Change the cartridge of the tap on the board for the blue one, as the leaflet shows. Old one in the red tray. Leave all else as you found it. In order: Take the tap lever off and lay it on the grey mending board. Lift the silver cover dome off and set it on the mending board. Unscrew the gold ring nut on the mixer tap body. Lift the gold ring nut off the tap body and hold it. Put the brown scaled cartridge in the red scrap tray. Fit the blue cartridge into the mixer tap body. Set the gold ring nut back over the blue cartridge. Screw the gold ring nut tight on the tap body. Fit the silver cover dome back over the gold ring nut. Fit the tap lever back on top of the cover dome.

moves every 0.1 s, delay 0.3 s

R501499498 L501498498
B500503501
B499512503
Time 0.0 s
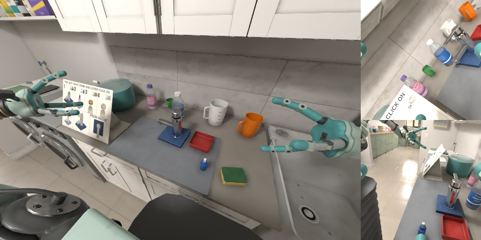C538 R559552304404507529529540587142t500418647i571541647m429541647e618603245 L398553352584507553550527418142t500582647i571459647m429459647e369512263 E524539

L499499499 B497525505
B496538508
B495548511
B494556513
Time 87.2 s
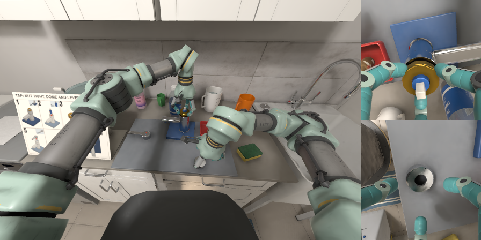C542 R521608314492598521565489576067t500458646i536520647m464520647e592567314 L504592368500600500402500481040t500528646i524486646m476486646e450542323 E499542

L499497498500572499500
L499497498500576499500
L499497498500578499500i464524474m537520475e503496499
L499497498501578500500
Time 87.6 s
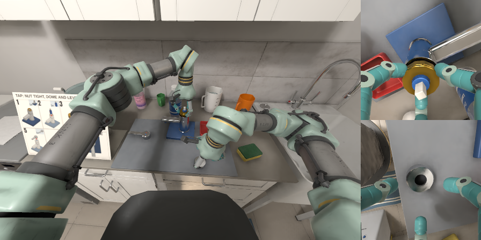C542 R521608314492598521565489576067t500458646i536520647m464520647e592567314 L504592368500600499402500520040t500528646i524486646m475487646e450540323 E499542

L499497498501578500500
L499497498500579500500
L499497498500579500500
L499497498500579500500
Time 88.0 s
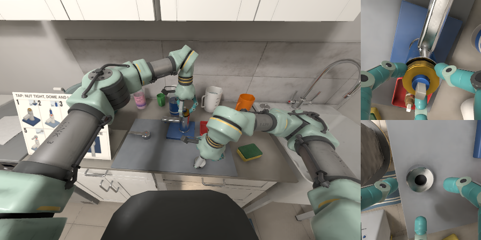C542 R521608314492598521565489576067t500458646i536520647m464520647e592567314 L504592368500600499445500584040t500528646i524486646m476486646e450538322 E499542

L499497498500578499500
L499497498500578500500
L499497498500578500500
L499497498500579500500
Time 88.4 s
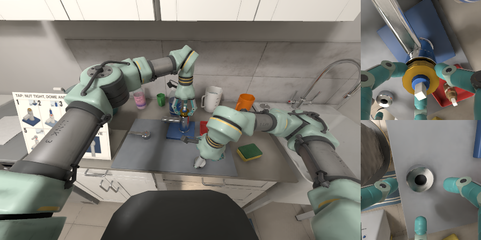C542 R521608314492598521565489576067t500458646i536520647m464520647e592567314 L504592368499600500524500597040t500528646i525486646m476486646e450535322 E499542

L499497498500579500500
L499497498500579500500
L499497498500579500500
L499497498500579499500
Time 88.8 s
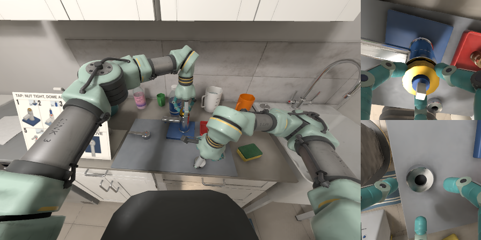C542 R521608314492598521565489576067t500458646i536520647m464520647e592567314 L504592368499600500587501549040t500528646i525486646m476486646e450533321 E499542

L499497498500578500500e503501500
L499497498500578500500
L500497498500578500500
L500497498500577500500t500476489i471519482m529516483
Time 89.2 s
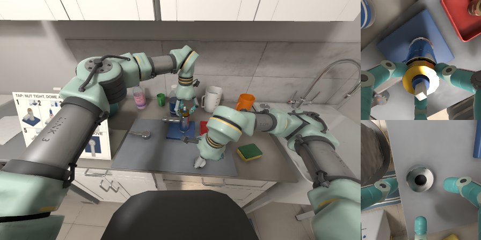C542 R521608314492598521565489576067t500458646i536520647m464520647e592567314 L504592368500600500595501469040t500528646i525486646m476486646e451531321 E499542

L500497498500570500500t500492497i489507496m511506496
L499497498500559500500t500501500i501500500m499500500
L499497498500540500500t500502500i502499500m499499500
L499498498t500503500i503499500m498499500
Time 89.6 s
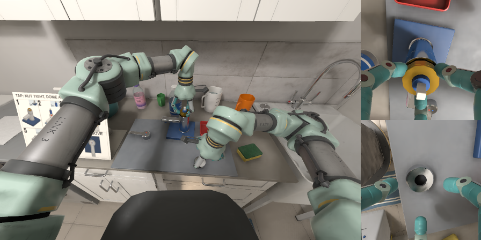C542 R521608314492598521565489576067t500458646i536520647m464520647e592567314 L504592368500600500543500410040t500528646i525486646m476486646e451531321 E499542

Lt500503500m499498500
L499500498500503500500t500502500i502499500
hold
hold
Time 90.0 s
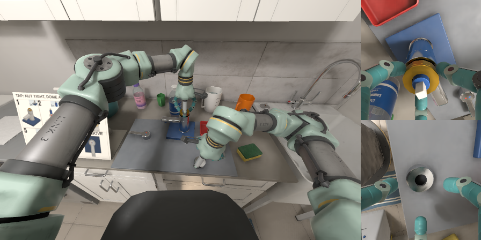C542 R521608315492598521565489576067t500458646i536520647m464520647e592567314 L504592368500600500493500400046t500531646i527485647m473485647e451530321 E499542

L499499498500486500500t500499500
L499499498500471500500
L499498498500451500500t500501500i501499500m499500500
L499498499500438500500m498500500
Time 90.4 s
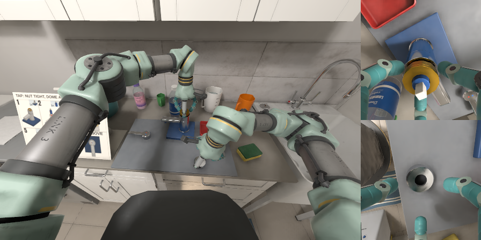C542 R521608315492598521565489576067t500458646i536520647m464520647e592567314 L504592368500600500491500400050t500533646i529484647m472483647e451530321 E499542

L499498499500429500500m498499500
L498499498500425500500t500501501
L498499498500424500500
L498499498500423500500e501509502
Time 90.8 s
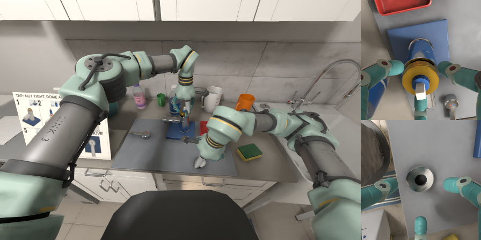C542 R521608315492598521565489576067t500458646i536520647m464520647e592567314 L504592368500600500529500404051t500533646i530483647m472483647e451530321 E499542

L499499498500423500500
L499499498501423500500
L499499498500423500500
L499498498501423500500
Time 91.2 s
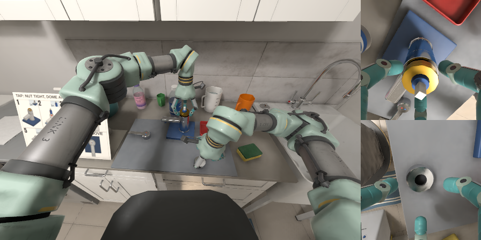C542 R521608315492598521565489576067t500458646i536520647m464520647e592567314 L504592368500600500588500453053t500535647i530483647m470482647e451531321 E499542

L499498499500423500500
L499499498500423500500
L499499498500423500500
L499499498500423500500
